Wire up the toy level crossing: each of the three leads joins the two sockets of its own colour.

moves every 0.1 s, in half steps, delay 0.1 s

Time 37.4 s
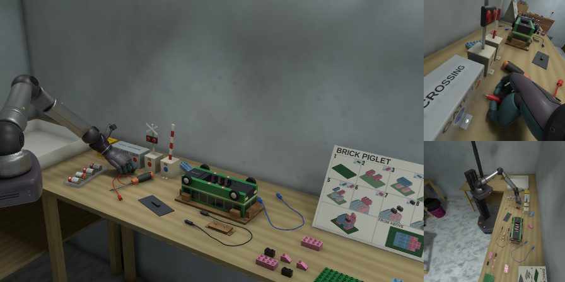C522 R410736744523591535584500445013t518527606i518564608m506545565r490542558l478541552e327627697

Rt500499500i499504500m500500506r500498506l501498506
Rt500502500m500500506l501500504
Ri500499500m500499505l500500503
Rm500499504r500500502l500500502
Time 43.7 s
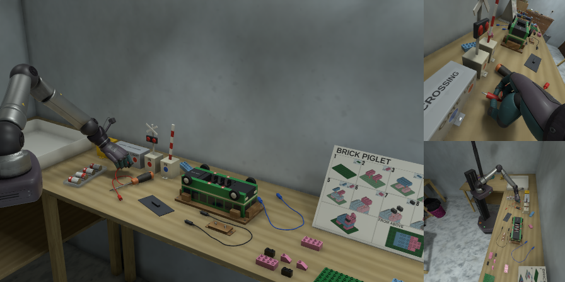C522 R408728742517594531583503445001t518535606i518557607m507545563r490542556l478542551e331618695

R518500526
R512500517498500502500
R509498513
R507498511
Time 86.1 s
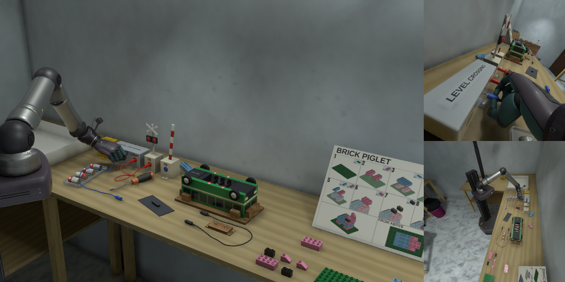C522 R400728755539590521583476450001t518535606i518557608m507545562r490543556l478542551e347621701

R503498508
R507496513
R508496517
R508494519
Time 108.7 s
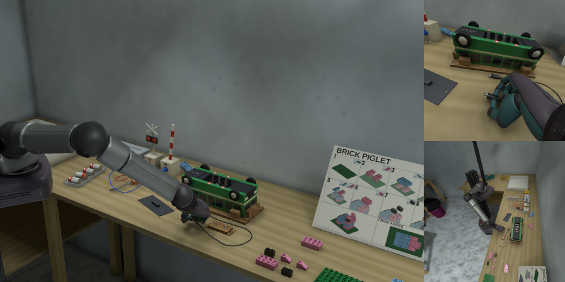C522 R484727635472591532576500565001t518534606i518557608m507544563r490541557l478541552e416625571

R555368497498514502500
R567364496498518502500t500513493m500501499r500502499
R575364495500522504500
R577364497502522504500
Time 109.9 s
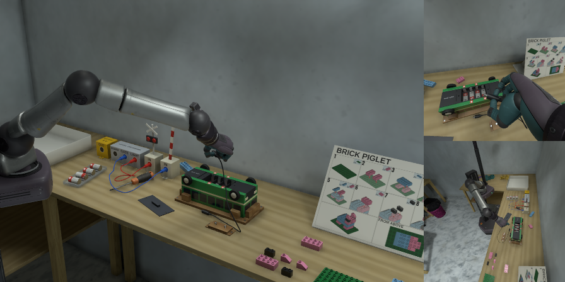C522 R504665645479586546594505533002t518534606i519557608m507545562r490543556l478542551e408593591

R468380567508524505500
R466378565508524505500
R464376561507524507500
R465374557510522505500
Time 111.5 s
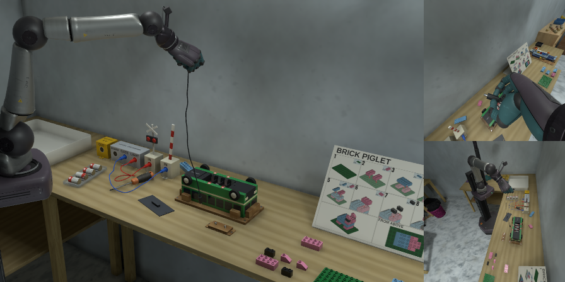C522 R479598668500579562598512485002t518534606i519557608m507545562r490543556l478542551e365562615

R386466513500522502500
R376478514500522502500
R374488514500522504500t501514491i503487492
R376494512500522504500t501516491i503486492
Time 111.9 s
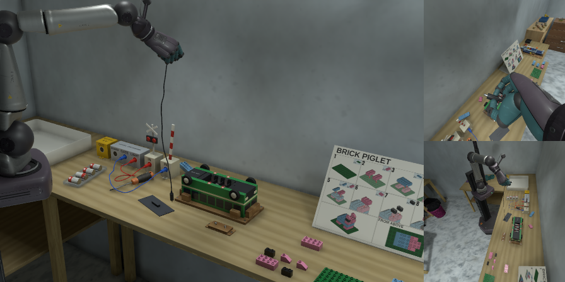C522 R461594671507579561595513473002t518534606i518557608m507545562r490543556l478542551e346559617

R386498511500522504500t501518489i503484490
R397498508500522504500t502520487i504482488
R409500508500522504500t502522485i504480486e411514512
R419498506502522504500t502523484i504479485
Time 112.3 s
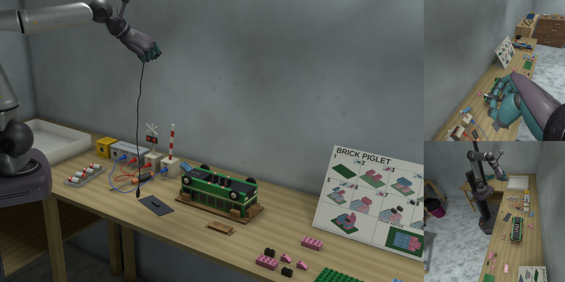C522 R442593673514579560590515460001t518535606i519557608m507545562r490543556l478542551e329561618

R431500504502524504500
R443500503502522504500t502521486i504480487l500500499
R456500500500520504500t501517489i503484490m500500499r500500499l500501499e464510499
R468500499500518504500t500512492i502488493r500501498l500501499e481506486
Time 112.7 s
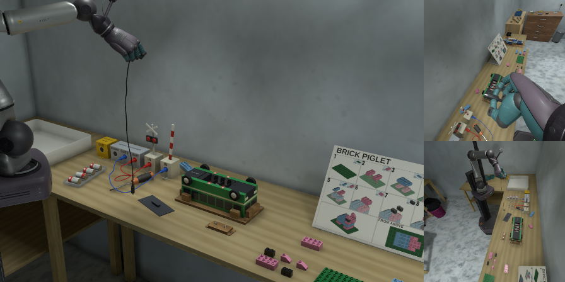C522 R434593673519578559585517450001t518535606i519557608m507545562r490543556l478542551e319563620

R478500498500512502500t500510494i502490495r500501499e492502479
R486500497e498500482
Ri499490494m500500501r500500501
hold
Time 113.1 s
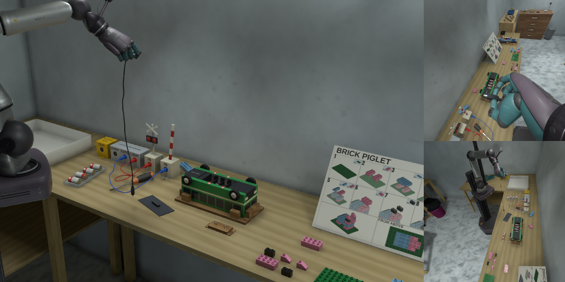C522 R431593674522579558582517446002t517534606i519557608m507545562r490544555l478543550e318563617

hold
hold
hold
hold
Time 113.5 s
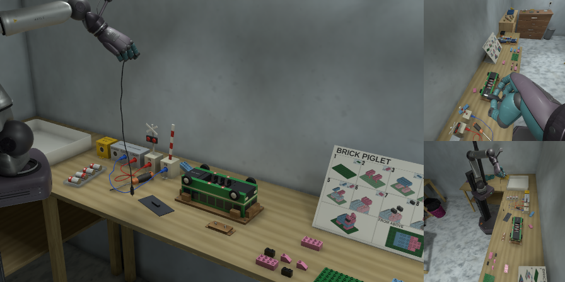C522 R431594674522579558582517446002t517534606i518557608m507545562r490544555l478543550e318563617

R500498496
R503500494
hold
hold
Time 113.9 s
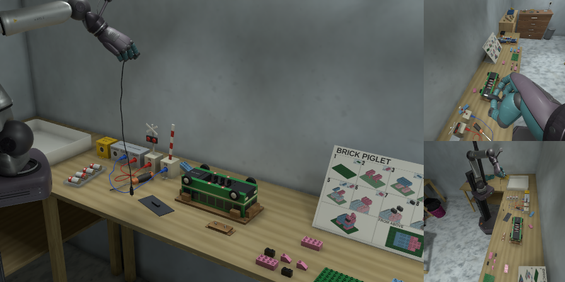C522 R432594673522579558582517446002t517534606i518557608m507545562r490544555l478543550e318563617

hold
hold
hold
hold
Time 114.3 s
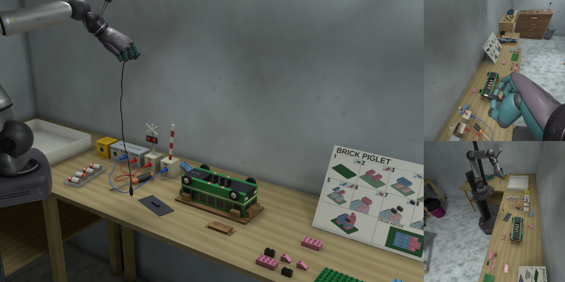C522 R432594673522579558582517446002t517534606i518557608m507545562r490544555l478543550e318563617

R500500498
R498502500
R493506505
R491510509e501500490
R486516517t502511494r500499500l501499501e501500486
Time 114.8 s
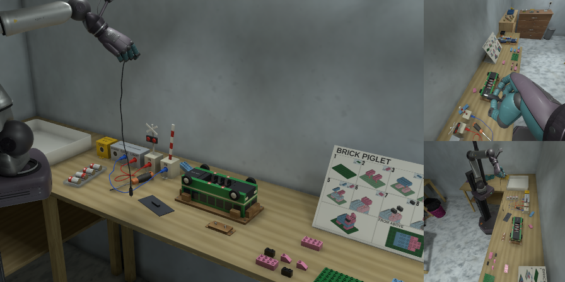C522 R431594674522579558582517446002t517534606i518557608m507545562r490544555l478543550e318563617

R482520522e504500482
R477528530e503500484
R470534537e501500486
R466542543e501500490
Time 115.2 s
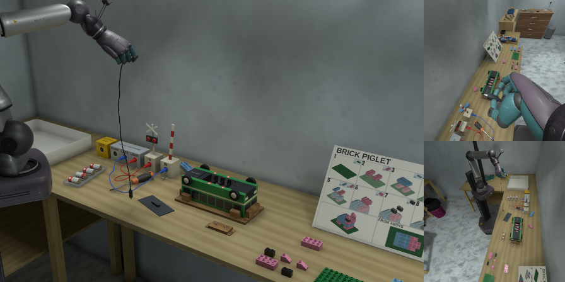C522 R428598678522579558582517446002t517534606i518557608m507545562r490543556l478542551e318563614

R461546549e501500494
R457556554
R454562560e513498495
R448572565e525494494
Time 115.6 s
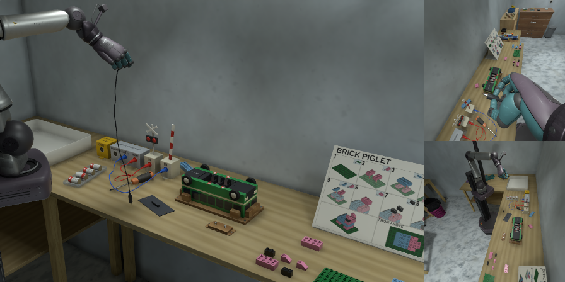C522 R422605686522579558582517446002t517534606i518557608m507545562r490543556l478542551e318563613

R445578571500500502500
R441586575498500504500
R438592579496500504500
R438598579493500505500
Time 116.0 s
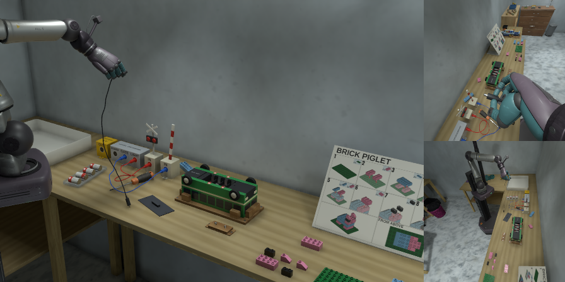C522 R412620699521580557582517445002t517534606i518557608m507545562r490543556l478542551e325561614

R438600579493498505500
R439602577493498505500
R439602575494498503500
R439602573496498504500
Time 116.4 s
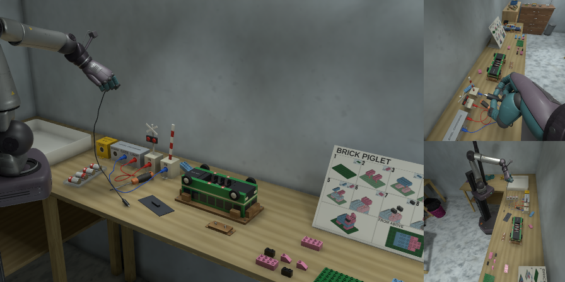C522 R404634710519582553582517445002t518534606i518557608m507545562r490543556l478542551e348559618

R439604573496498504500
R439608573495498506500
R439612571493498505500
R439612569493498505500
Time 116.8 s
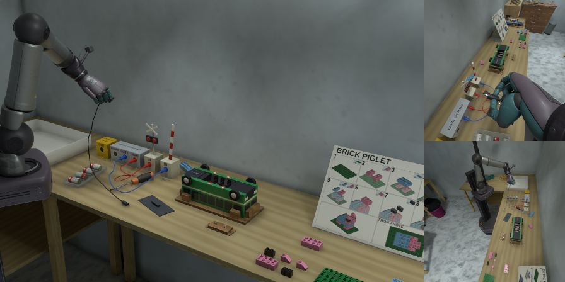C522 R395651722516584551582518445002t518534606i518557608m507545562r490543556l478542551e373565633

R440612567494498503500e546562633
R442610565494498503500e488546629
R442608565494498503500e436532625
R442606565493498505500t502513492i502488493e406528620
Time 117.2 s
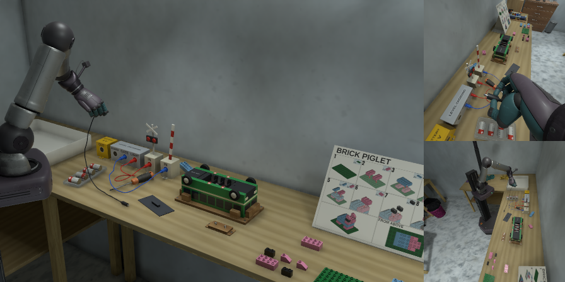C522 R385671734513587547582517445002t518534606i518557608m507545562r490543556l478542551e376573654

R440606567493498505500t503515491i503486491e405538616
R440606567494498503500t503518489i503484489e415552613
R441608567494498503500t503520488i503482488e427568610
R441608567494498503500t502522486i504480487e440578605
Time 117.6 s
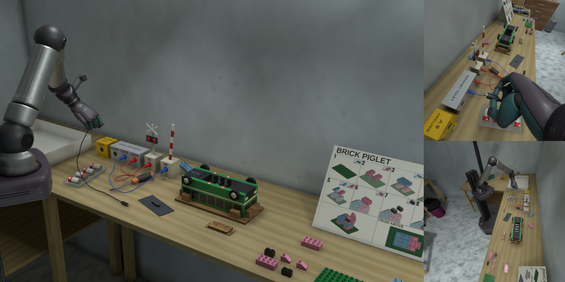C522 R376686744511589545582517445001t519535606i519557608m507545562r490543556l478542551e362580672

R441610567494498503500t503522485i505479486e451588598
R443610567e449594592
R448612565e446600585
R458612564500500502500e449602578
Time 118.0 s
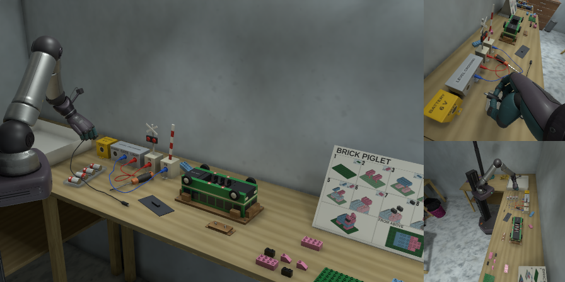C522 R367704755509591541582517445001t519535606i518557608m507545562r490543556l478542551e354595687

R468610559e459606569
R483600553e477600556
R496586542
R505560529
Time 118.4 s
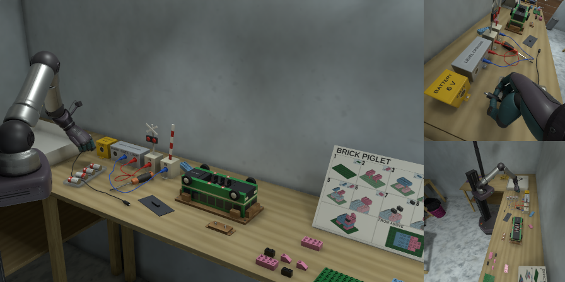C522 R363721764508591541582517445001t520535606i518557608m507545562r490543556l478542551e349610697

R506538517
R505520509
R502508502
hold
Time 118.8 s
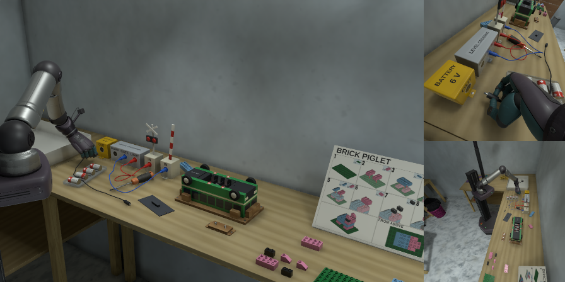C522 R364728768508591541582517445001t520535606i518557608m507545562r490543556l478542551e349615699

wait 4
R498496498
hold
Rt501522485i505479485
hold
hold
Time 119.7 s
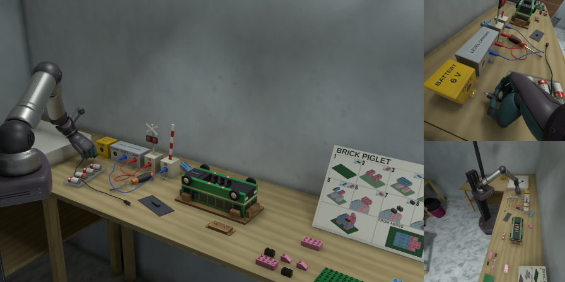C522 R364728768508591541582518445001t519535606i518557608m507545562r490543556l478542551e349615699

R504498504498498502500
R511498513496496504500
R520498526491492505500
R527498535487488507500
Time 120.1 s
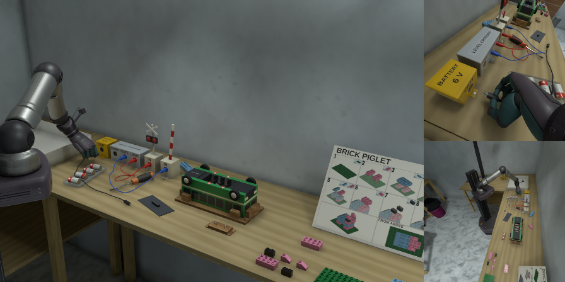C522 R365728770506592540582518446001t519535606i518557608m507545562r490543556l478542551e351616699

R525496536489490507500
R521496530
R514498521
R510496517500498500500
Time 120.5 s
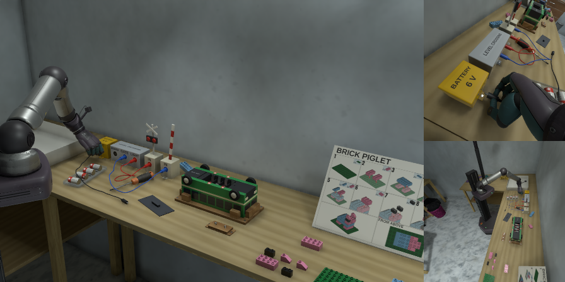C522 R368728775502594535584518449001t519535606i518557608m507545562r490543556l478542551e354621700

R507498513
R507498509
hold
R504496504500500500500
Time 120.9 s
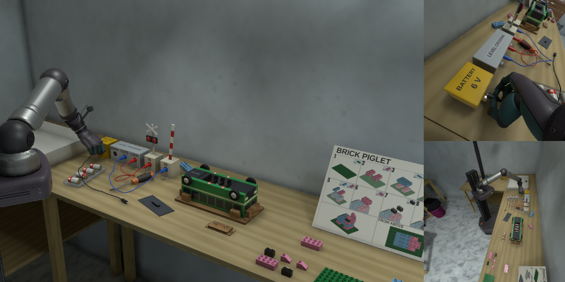C522 R369728776502594535584517449001t518535606i518557608m507545562r490543556l478542551e354622701

hold
hold
hold
R503496506
R503494510
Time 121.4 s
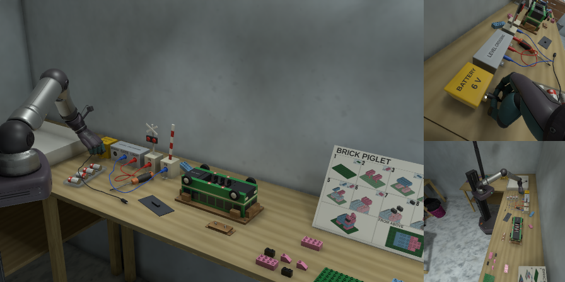C522 R369728776502594535584517449001t518536606i518557608m507545562r490543556l478542551e354623701

R504494516
R506492521
R508492523
R506494523t502520486i505478483
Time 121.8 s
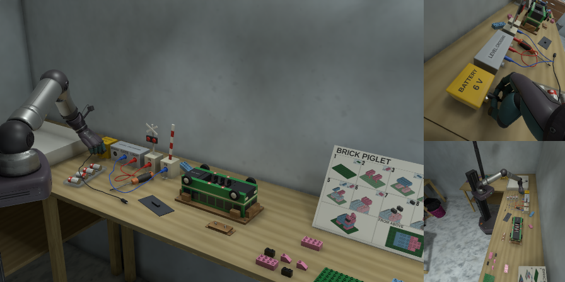C522 R370728778502594534584517449000t518536605i518558608m507545562r490543556l478542551e354624701

hold
R503494514
hold
hold
R499492508
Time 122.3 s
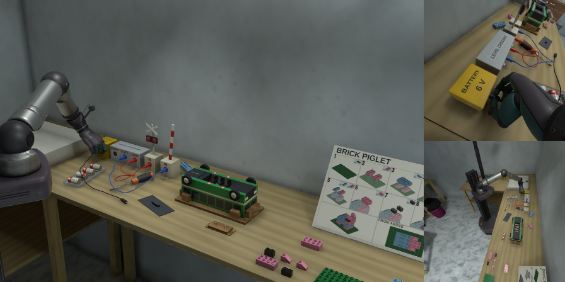C522 R370728779502594534584517449000t517536605i518558608m507545562r490543556l478542551e354625701

R496492504
R492492497
R491492493
hold
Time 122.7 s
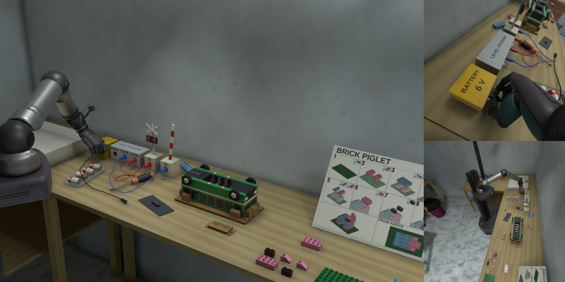C522 R370728778502594535584517449000t518536605i518558608m507545562r490543556l478542551e354624701

R490492495
hold
hold
hold
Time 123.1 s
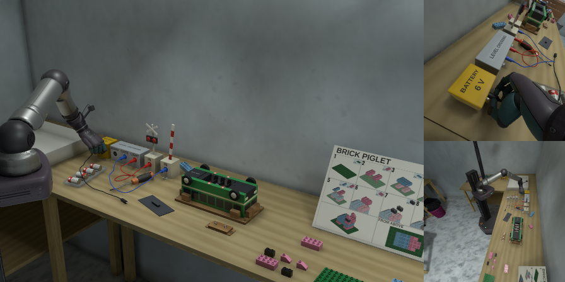C522 R370728778502594535584517449000t519536605i518558608m507545562r490543556l478542551e354623701

R492494499t500511494i502487493
R494494501t499500500i500499500
Rt499498500i497501499
Rt499496500i495503499
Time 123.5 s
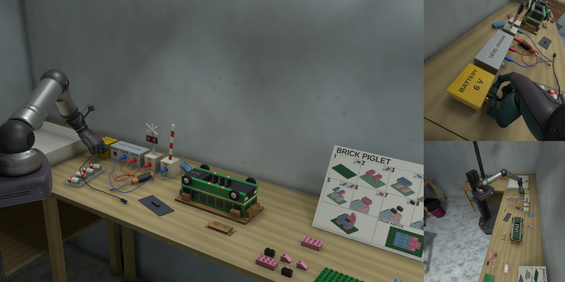C522 R370727778502594535584517449003t519535606i519561610m507545562r490543556l478542551e354623701

Rt499490500i498508498m500499503r500499502l500499501
R496494498t499492501i499508498m500499506r500497503l501497503
R495486491i499506498m500500506r500498506l500498505
R496472482500502500500i499501500m500500506r500499504
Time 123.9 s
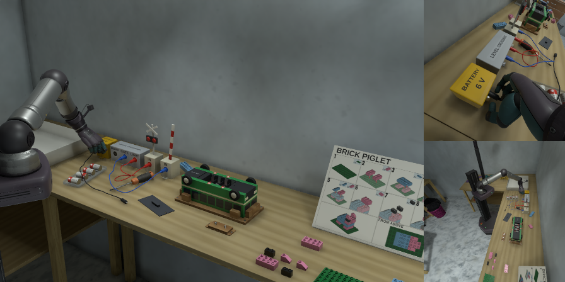C522 R369726778501594535584517449016t518526606i517569607m507544569r490540561l478539555e354623701

R498452458500512498500i500499500m500500505l500500502e505452484
R502438432500526496500m499499504r500500502l501500502e508432475
R515438403500544496500i500499500m499499503
R529448384499558494500r500500502
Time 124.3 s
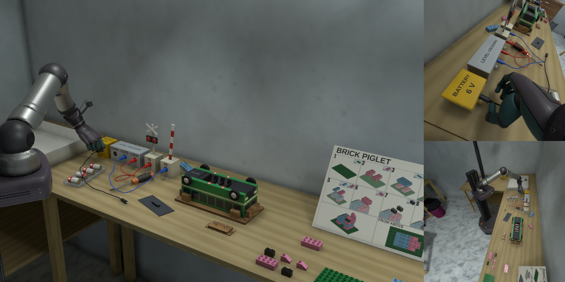C522 R369719770506594535579517441015t518526606i517568607m506543573r490540563l479539557e355613697

R542464371497566494500m500500501r500500502l500500502e472436473
R551478368495568491500r500500502e430446477
R555484369495570491500r500500502e399460483
R559488369497570492500l500500501e397474486
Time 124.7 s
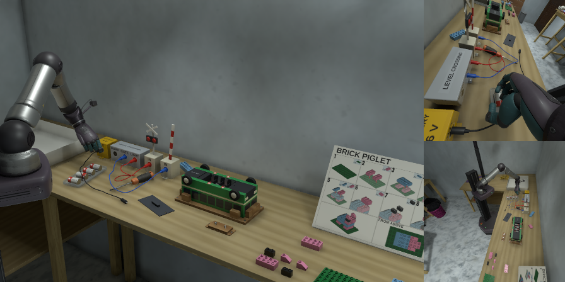C522 R378715747523594527550512414015t518526606i517568607m506543574r490540566l479539559e348603693

R562488369497572494500e411490490
R562492369497572494500e428502495
R562494369494572495500e446512501
R560496369494572495500e463518507
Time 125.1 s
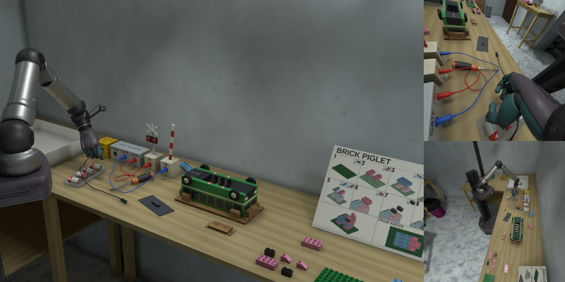C522 R388714726534593513514509401015t518526606i517568607m506543574r490540566l478539560e335602692

R562498369492572495500e481524510
R562500369492570495500e497526514
R563502367492570497500e512530517
R565502367492570497500e528532521
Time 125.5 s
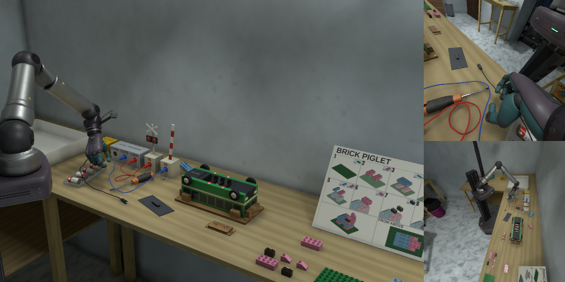C522 R398714705538593496476505403015t518526606i517568607m506543574r490540566l478539560e333605693

R564508369492570499500e542538524
R564514371492570499500e558542526
R562528379492568499500e568556528
R556538393494564499500e574568529
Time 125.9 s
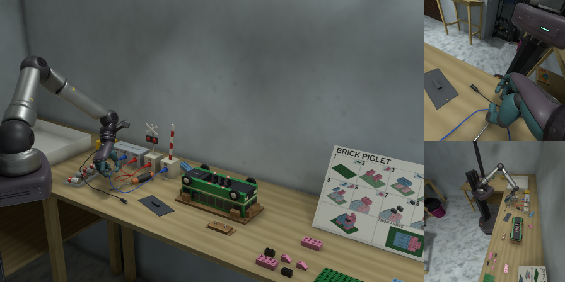C522 R408717685533592478442502419015t518526606i517568607m506543574r490540566l478539560e341612697

R544544420494550499500e564570526
R529542448496536502500e544568522
R515530473498520500500
R505516486500510500500
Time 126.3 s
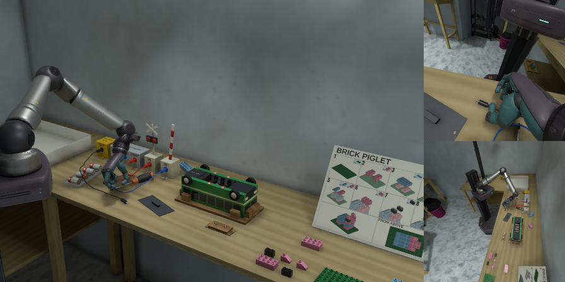C522 R413723677528591470427500431015t518526606i517568607m506543574r490540566l478539560e349622701

hold
hold
hold
hold
R500508498t499501500i500499500e498514504
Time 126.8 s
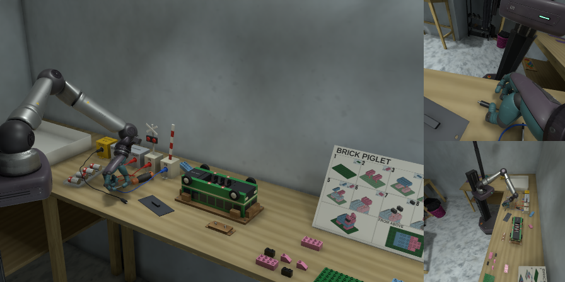C522 R413723676527591470426500433015t518526606i517568607m506543574r490540566l478539560e350623701

R502518498t500506498i501495498m500500498r500500498l500500499e495528508
R506536497500498500500t500503499i500498499m500501500r499500500l501500500e495548512
R509548495500496500500t501507498i501494498m500500498r500500498l501501498e489568515
R511554493t500499500i500499500m500500501r500500501l501500500e493572513
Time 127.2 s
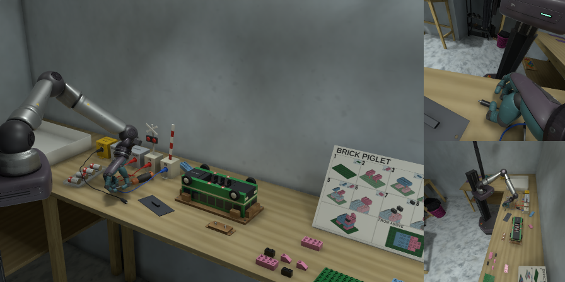C522 R414728676528591470427500432008t518531605i518565606m506544573r490540565l479539559e349629703

R511548489t500503499i501495499m500500498r500500498l500500499e499562510
R509538489t499496502i499503502m500500502r500500502l500500501e501546506
R507526491t500497502e508526503
R505516492e502518502
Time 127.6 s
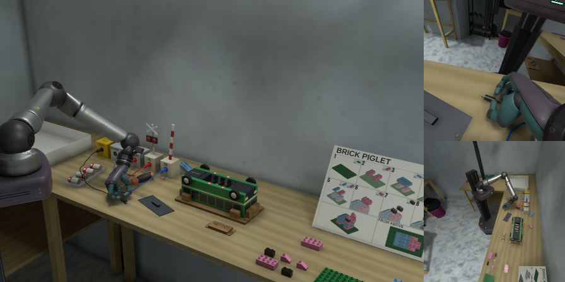C522 R415734675528591470427500431008t517530606i518564607m506543573r490540565l479539559e349637704

Ri500501500e504506500
hold
hold
hold
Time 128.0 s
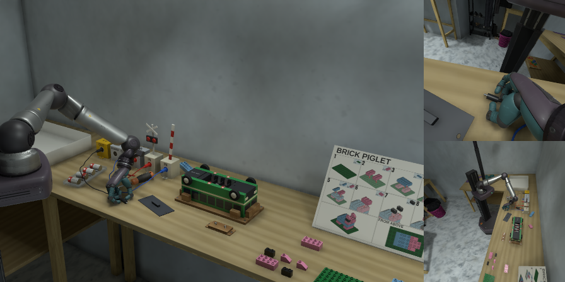C522 R416736674528591470427500431011t518529607i518566608m506543574r490540566l479539559e350638704

hold
R498500498t500505500i500495500
R498502498
Ri501495500
Ri501495500
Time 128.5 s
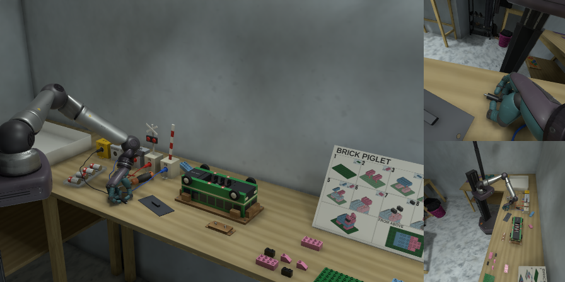C522 R416736674528591470427500431005t518533607i518562608m506543574r490540566l479539559e350638704

Rt500501500i501495500
Rt500497500i500499500
Rt500507495i501493495m500500498r500500498l500500499
Rt502516490i503485489m500500497r500500497l500500497
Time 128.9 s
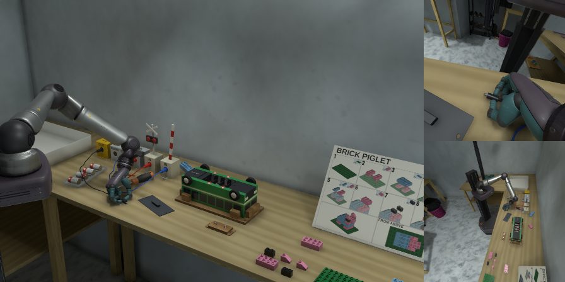C522 R416736674528591470427500431003t518533606i519558607m506543574r490540566l479539559e350638704

R500500498t502519489i503483489m500500497r500500497
Rt502513493i503488493m500500497r500500497l501501497
Rt501508496i501492496m500500497r500500497
Rt501507497m500500497r500500497l501501498
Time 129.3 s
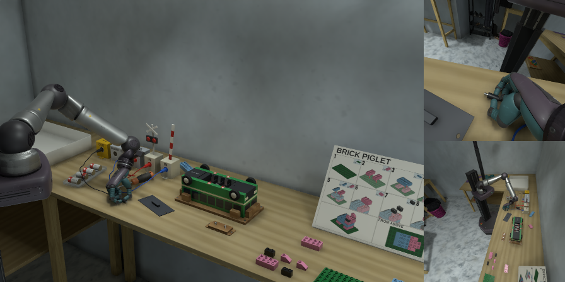C522 R416737674528591470427500431001t518535605i519558606m506543570r490540562l479540555e350638704

R500496498m500500497r500500497l500500498
R498486498m500500497l500500498
R498470500500498500500m500500497r500501497l500500498
R495442506500488502500
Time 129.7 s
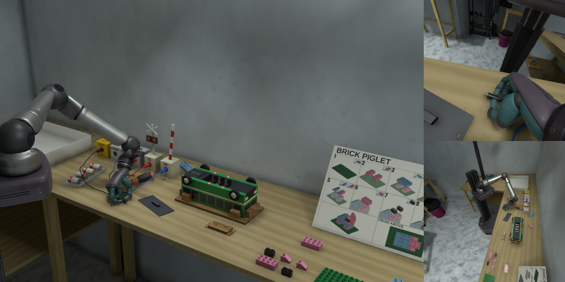C522 R416736674528591470427500431001t518535605i519558607m506543566r490540559l479540553e349637704

R493414511498478502500m500501498l500501498
R486390521498464504500m500501498r499501499
R479378530495452506500
R469378547493444505500
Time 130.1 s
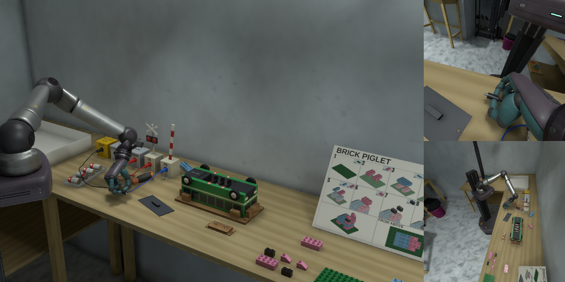C522 R415723677530591473437498423001t518535605i519558607m506544564r490542557l479541551e341627702

R462386565491440505500t501510495i502490495m500501499r500501499e395436468
R452404584492438503500t501512493i502488493e397452466
R447422597492438503500t502514492i503486492r500501499e403468467
R442442609492438503500t502517490i500484490
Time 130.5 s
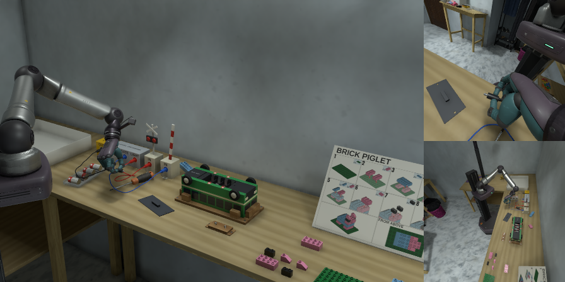C522 R409705688535592481465494407002t517535605i524557607m506545562r490542556l478541551e325617697

R437458615492440503500t504519488i499483488
R434472620492440501500t503515491i501486491r500501499l500501500
R432484622492440501500t502510494i501490494m500500499l500501499
R434496622492438499500t502507496i501493496
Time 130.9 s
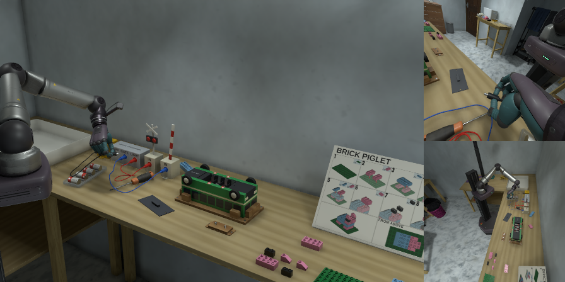C522 R399698709539591490501488401001t518535605i519557607m506545562r490543555l478542550e314616693

R434504622492438499500t501507496
R434516622492438499500
R434526620492438499500
R441540615492438497500
